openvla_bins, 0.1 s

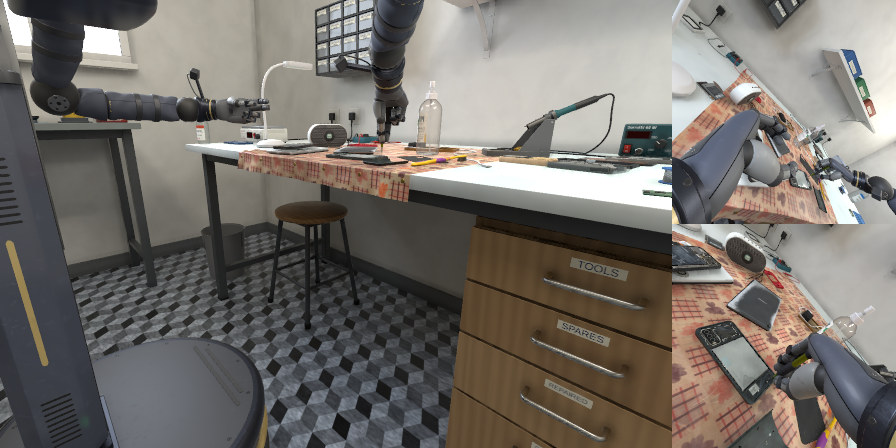R 118 -220 860, 1 90 43, 27 -42 87, 3, tips 15 38 124, 25 58 126, 6 55 124, -10 43 56, -22 42 51. L -228 -356 1013, 85 15 -50, -53 25 -81, 35, tips 15 -22 124, 24 -72 125, 6 -72 125, -10 -40 66, -22 -39 59. Base. Camera 856, 0 -96 -29

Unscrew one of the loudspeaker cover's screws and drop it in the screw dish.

128 128 128 128 128 128 0 128 128 128 128 128 128 128 128 128 128 128 128 128 128 128 128 128 128 128 128 128 92 128 128 128 128 128 128 128 128 128 128 128 128 128 128 128 128 128 128
